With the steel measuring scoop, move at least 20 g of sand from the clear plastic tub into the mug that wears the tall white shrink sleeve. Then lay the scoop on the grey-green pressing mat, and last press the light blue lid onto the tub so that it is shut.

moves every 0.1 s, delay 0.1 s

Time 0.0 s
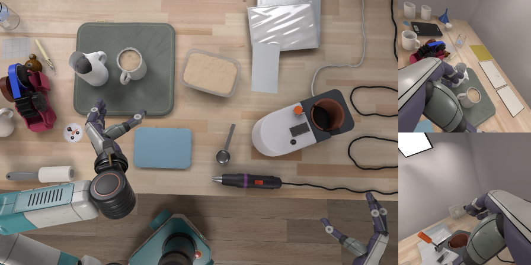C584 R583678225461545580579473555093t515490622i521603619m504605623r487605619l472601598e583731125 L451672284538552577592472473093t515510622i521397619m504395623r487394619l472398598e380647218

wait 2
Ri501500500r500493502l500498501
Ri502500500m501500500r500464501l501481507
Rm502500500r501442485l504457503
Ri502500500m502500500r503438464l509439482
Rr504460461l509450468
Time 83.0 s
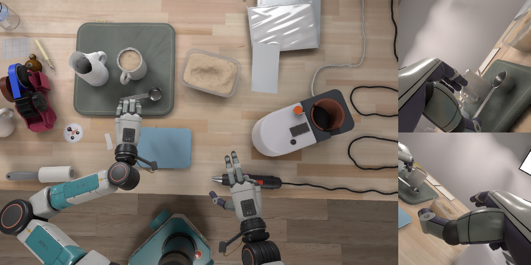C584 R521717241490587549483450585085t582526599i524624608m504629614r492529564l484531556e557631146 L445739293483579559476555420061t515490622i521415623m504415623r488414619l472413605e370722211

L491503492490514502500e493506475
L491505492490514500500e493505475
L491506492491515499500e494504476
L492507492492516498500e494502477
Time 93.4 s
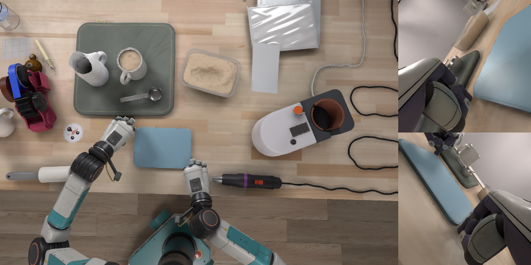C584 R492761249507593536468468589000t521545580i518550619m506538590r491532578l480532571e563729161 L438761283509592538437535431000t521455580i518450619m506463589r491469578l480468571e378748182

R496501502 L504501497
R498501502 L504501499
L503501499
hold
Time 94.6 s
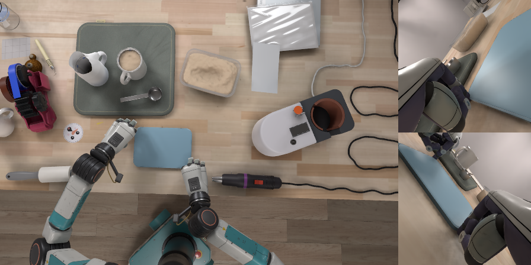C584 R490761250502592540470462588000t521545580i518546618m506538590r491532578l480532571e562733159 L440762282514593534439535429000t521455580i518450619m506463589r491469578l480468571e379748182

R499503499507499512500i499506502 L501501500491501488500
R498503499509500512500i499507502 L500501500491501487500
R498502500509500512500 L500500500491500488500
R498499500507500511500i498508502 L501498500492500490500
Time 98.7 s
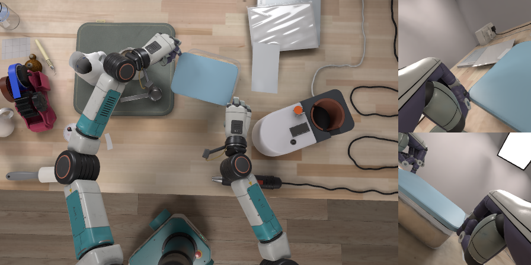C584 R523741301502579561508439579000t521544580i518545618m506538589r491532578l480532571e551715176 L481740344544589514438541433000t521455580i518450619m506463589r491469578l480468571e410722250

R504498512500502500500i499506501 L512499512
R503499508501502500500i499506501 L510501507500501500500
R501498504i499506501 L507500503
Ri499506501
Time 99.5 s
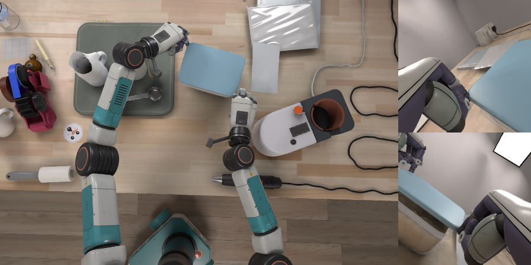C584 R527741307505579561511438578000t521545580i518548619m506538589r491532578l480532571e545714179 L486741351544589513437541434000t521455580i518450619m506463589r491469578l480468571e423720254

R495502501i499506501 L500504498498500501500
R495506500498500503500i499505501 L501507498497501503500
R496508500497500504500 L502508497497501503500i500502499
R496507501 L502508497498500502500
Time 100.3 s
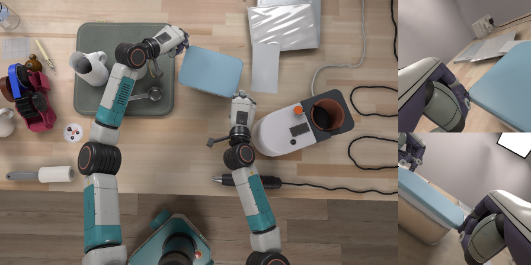C584 R527747306501582558514443581000t521545580i518552619m506538589r491532578l480532571e544715180 L486746350540591510436535432000t521455580i518449620m506463589r491469578l480468571e425721255

Ri500497500 L503503498i500502499
R496501502i500497499 L501502499i499498500
Ri500501501 Li500503499
Ri500499500 Li499498501
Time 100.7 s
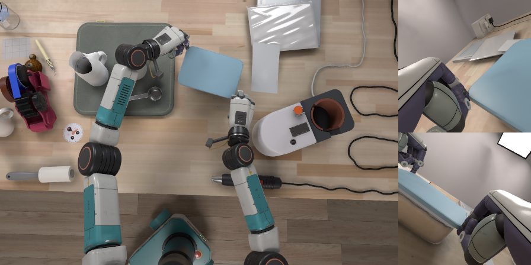C584 R526748307500582558514443581000t521545580i519545617m506538589r491532578l480532571e543715180 L486747350540591509436535432000t521455580i517448619m506463589r491469578l480468571e424721254

Li501505498
Ri500499499
R500498498 L501499499500501500500i501505498
R502498497i500501500 L500499501i500499500
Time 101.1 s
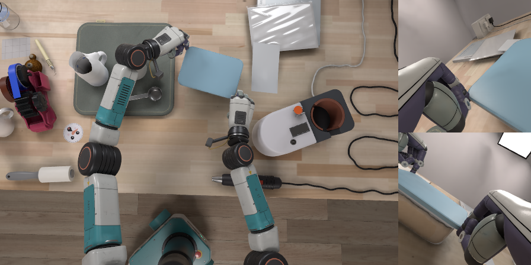C584 R525748307500581558514443581000t521545580i519544616m506538589r491532578l480532571e543716180 L486748350540591509435535432000t521455580i518451618m506463589r491469578l480468571e425721254

R504498494i499503502 L498497503i501505498
R503497491i499505502 L495496506i500501499
R500493488i499504502 L494492506i500502500
R495487484 L497486502i499498502
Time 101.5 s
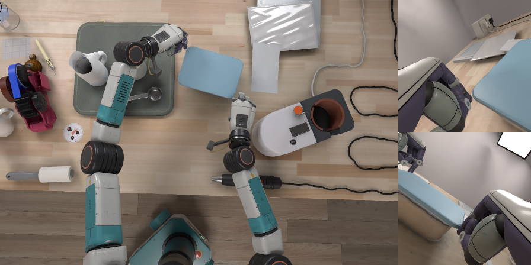C584 R526747304500581558514443581000t521545580i518547618m506538589r491532578l480532571e546716178 L484747352540591509435535433000t521455580i518453617m506463589r491469578l480468571e427719255

R492480478i500500501e524494488 L505481494503500500500
R492473471500498499500i500501500e531485486 L514481483506501501500i500498501
R495470464500496498500e536482481 L522485472509502501500
R499470459499495497500e537482477 L530492464510502500500
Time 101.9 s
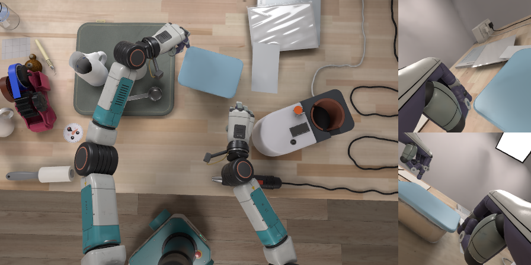C584 R523736291500581558511442581000t521545580i518550619m506538589r491532578l480532571e560712171 L489739346539591516434540436000t521455580i518451619m506463589r491469578l480468571e419721253

R504472457499495497500e536481474 L535500462510503500500
R504473457499494496500 L533504464511503500500
R503478465499495497500 L526505470509503499500
R502484476499496498500 L518505479506502499500
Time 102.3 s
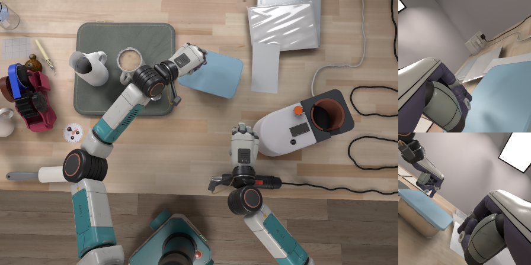C584 R524726275500582558502442582000t521545580i518550619m506538589r491532578l480532571e572706162 L502740333539588527432548445000t521455580i518450619m506463589r491469578l480468571e413725249

R501491487 L509504489
R500496495
R499499499
hold
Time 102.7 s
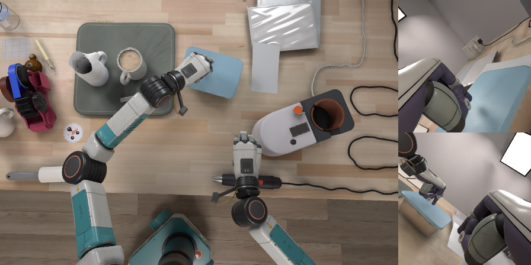C584 R525722270500582557500443582000t521545580i518550619m506538589r491532578l480532571e577703158 L506741329540587530431550447000t521455580i518450619m506463589r491469578l480468571e411727247

hold
hold
L500499500
L501499500
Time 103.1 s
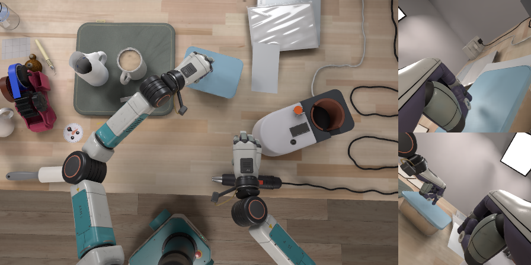C584 R525723271499582557500443582000t521545580i518550619m506538589r491532578l480532571e577703158 L506741329540587530431550447000t521455580i518450619m506463589r491469578l480468571e412727248

hold
L500499500
hold
L499500500
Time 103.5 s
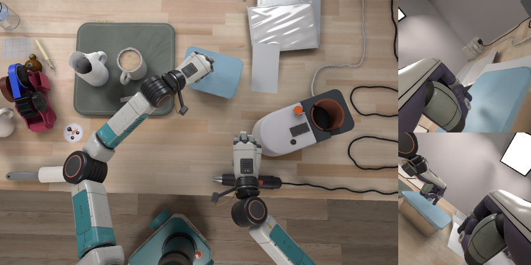C584 R525723271499582557500443582000t521545580i518550619m506538589r491532578l480532571e576703158 L506741329540587530431550447000t521455580i518450619m506463589r491469578l480468571e412727248

hold
L499503499
L500507500
L500511500
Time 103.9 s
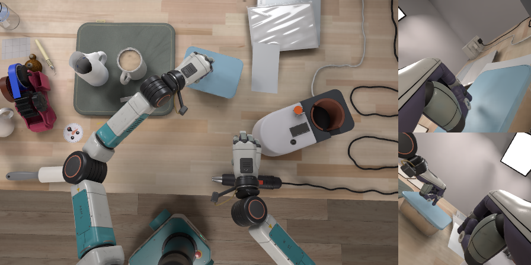C584 R525722271499582557500443582000t521545580i518550619m506538589r491532578l480532571e576703158 L506742329540587530431550447000t521455580i518450619m506463589r491469578l480468571e412727247

L501512499
L501512499
L500513499
L500517500500500501500
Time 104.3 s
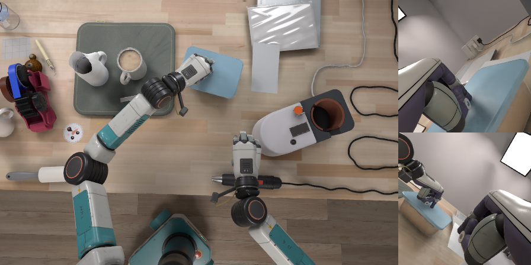C584 R525722270499582557500443582000t521545580i518550619m506538589r491532578l480532571e577703158 L506745329541586531432551448000t521455580i518449620m506463589r491469578l480468571e412729247

L500520500i500501500
L501522501
L501523501
Li500503499
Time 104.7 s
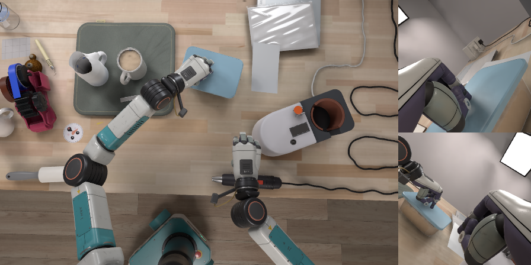C584 R525722270499582557500443582000t521545580i518550619m506538589r491532578l480532571e577703158 L506745329542585532433553448000t521455580i518448620m506463589r491469578l480468571e412730246

Li500503499
R500501502 L501522501i500504499
R501501503
R502501503 Li501506498
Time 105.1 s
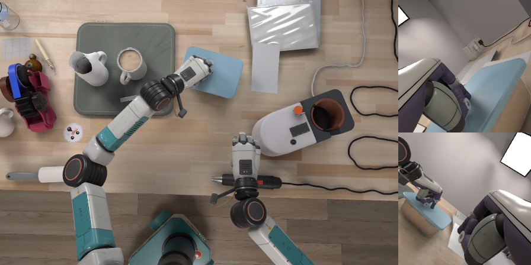C584 R524722270499582557500443582000t521545580i518550619m506538589r491532578l480532571e576703158 L505746329543585532433553449000t521455580i517447620m506463589r491469578l480468571e411730246

L501521502i501506498
L502517502i501507498
L501512501i501506498
L500501499i501507498
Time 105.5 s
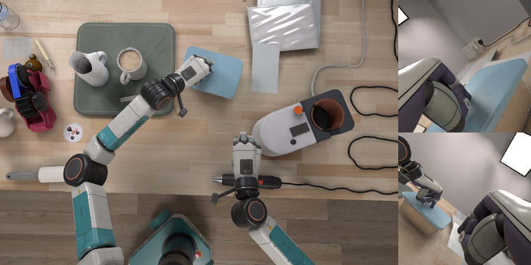C584 R525722270500582557500443582000t521545580i518550619m506538589r491532578l480532571e577703158 L506745329542585532432552448000t521455580i517449620m506463589r491469578l480468571e412730246

L497489497
L494475492
L490465485500499500500i500501499
L485465478501497499500i500498501
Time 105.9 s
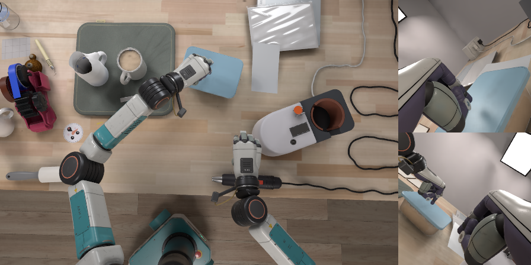C584 R525722271499582557500443582000t521545580i518550619m506538589r491532578l480532571e577703158 L504738327540586530432550447000t521455580i518453618m506463589r491469578l480468571e410727247

R500500500 L482469473501495499500
L481471467502493498500
L482474465503492497500i500499500
L483478467502492497500
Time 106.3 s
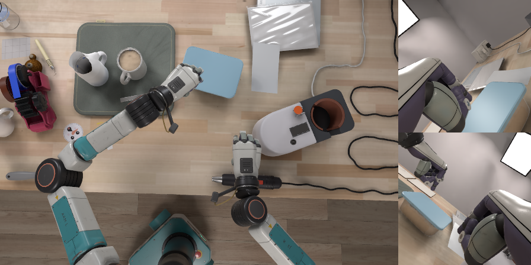C584 R525722271499582557500443582000t521545580i518550619m506538589r491532578l480532571e576703158 L496724312539584538439555443000t521455580i518451619m506463589r491469578l480468571e394720241

L485481473501493498500
L489487481501495498500
L493492488501496499500
L496496495
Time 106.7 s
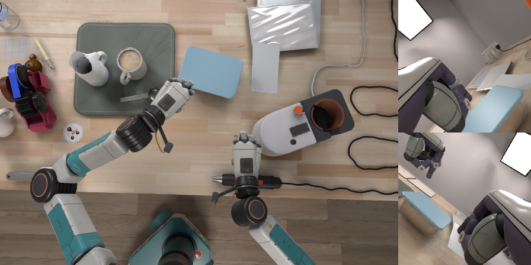C584 R525722271499582557500443582000t521545580i518550619m506538589r491532578l480532571e577703158 L491718304539582542445557439000t521455580i518450619m506463589r491469578l480468571e391724236

hold
hold
hold
hold
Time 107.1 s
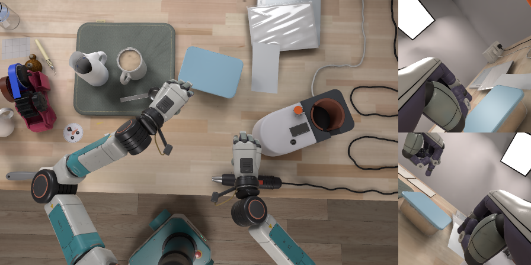C584 R525722271499582557500443582000t521545580i518550619m506538589r491532578l480532571e576703158 L490717303538582543446557438000t521455580i518450619m506463589r491469578l480468571e390725235

hold
Lt499500503i499497501m500500499
Lt498504518i499482504m499494511r500499506l500500502
L500500500t496523537i500469504m498478526r498490527l498495515
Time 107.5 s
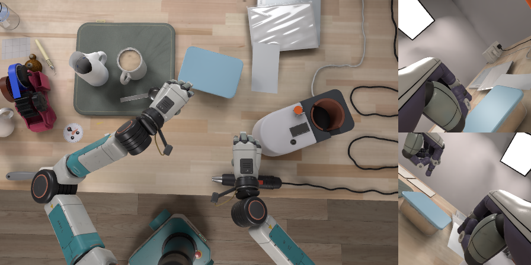C584 R525722270500582557500443582000t521545580i518550619m506538589r491532578l480532571e576703157 L490717303538582543446557439000t521455581i518448620m506462589r491469578l480468571e391725235

Lt495545539i502459501m498448533r496459542l494472532
Lt496548525i503466497m499442523r494433535l492450531
Lt498535508i504477496m500454509r495440517l492441514
Lt499518500i503487497r501466501l497460500
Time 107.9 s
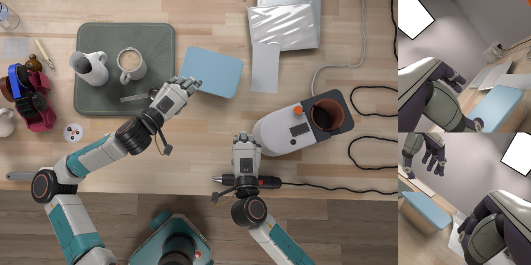C584 R525722271499582557500443582000t521545580i518550619m506538589r491532578l480532571e576703158 L490717303538582543446557438075t516498623i519405621m504410624r486420623l473433605e391725235

Lt499508499m500491499r502484496l500476493
Li500497499
Rt500500503i500503501m500499499 Ll500494497
Rt499496518i499517504m499504509r500501506l500500502
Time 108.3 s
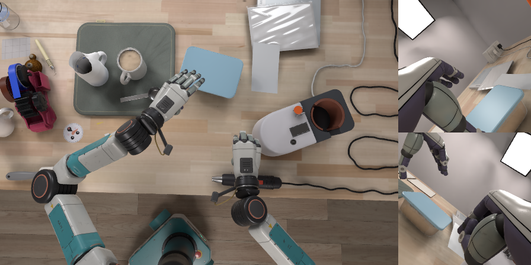C584 R525722271499582557500443582000t521545580i518550619m506538589r491532578l480532571e576703158 L490717303538582543446557438093t515510622i521396619m504395623r487395619l472400599e391725235

Rt496477536i500537503m498522525r498512527l498505515
Rt494455538i502546499m498552532r496544543l493527532
Rt495452525i504534497m499559524r496562535l491554530
Rm500545510r497558516l493559515
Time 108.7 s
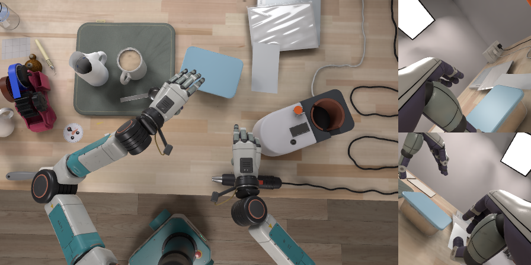C584 R525723271499582557500443582048t517517619i518590622m504570619r488554614l476545595e576703158 L490717303538582543446557438093t515510622i521396619m504395623r487394619l471399599e391725235

Rt499483501i502509498r501533501l498542499
Rt500492499m500509499r501514498
Rr501507498l501510495
Rr500506498
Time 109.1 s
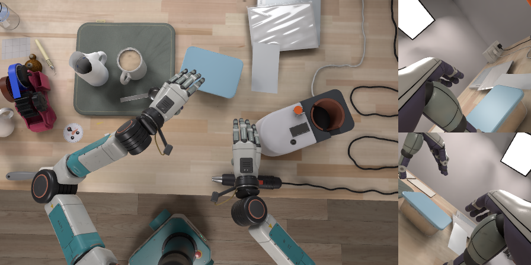C584 R525723271499582557500443582093t515491622i521604619m504604623r488602621l472598600e576703158 L490717303538582543446557438093t515510622i521396619m504395623r487394619l471399599e391725235

Rr500504499l500504498
hold
hold
hold
hold
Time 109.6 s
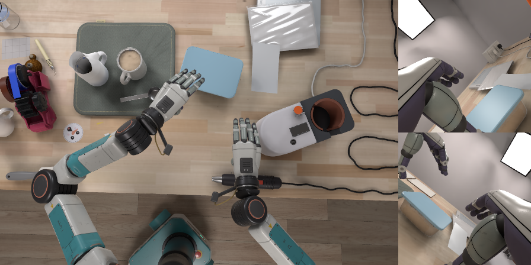C584 R525723271499582557500443582093t515490622i521604619m504605623r488606619l472601598e576703158 L490717303538582543446557438093t515510622i521396619m504395623r487394619l471399599e391725235

hold
R500499498
hold
R501500499 L500500500
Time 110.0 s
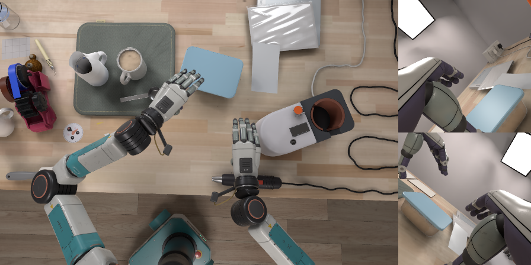C584 R524722270499582557499443582093t515490622i521604619m504605623r488606620l472601598e576703158 L490717303538582543446557438093t515510622i521396619m504395623r487394619l471399599e390725235

R501500500 L501500500
L501499500
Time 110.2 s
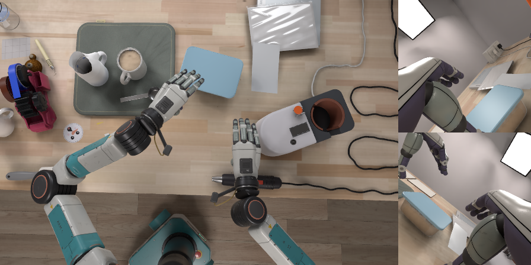C584 R525723270499582557500443582093t515490622i521604619m504605623r488606620l472601598e576703158 L490717303538582543446557438093t515510622i521396619m504395623r487394619l471399599e390725235

hold
hold
hold
hold
hold
hold
hold
hold
hold
hold
hold
hold
hold
hold
hold
hold
hold
R499499499
L499500499
R499500500 L500501500
L499500500
hold
R500500500
hold
L501499499
R500499499
hold
hold
hold
hold
hold
hold
hold
hold
hold
hold
hold
hold
hold
hold
hold
R499499499 L499499499
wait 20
L499499499
hold
hold
hold
hold
hold
hold
R500499499
hold
hold
R500500500
hold
hold
hold
hold
hold
hold
hold
hold
hold
hold
hold
R499499499
hold
L501500500
L501500500
hold
R500499499 L500499500
hold
L499499499
L498499499
hold
R499500500
hold
L500500500
hold
hold
hold
hold
hold
L500499499
hold
R500499500
hold
hold
hold
hold
L500500499
hold
hold
hold
R500500500
hold
hold
hold
hold
hold
hold
hold
hold
hold
hold
L499499499
hold
R501500500 L502500500
hold
R500499499
L500499500
hold
R499500500 L499499500
done
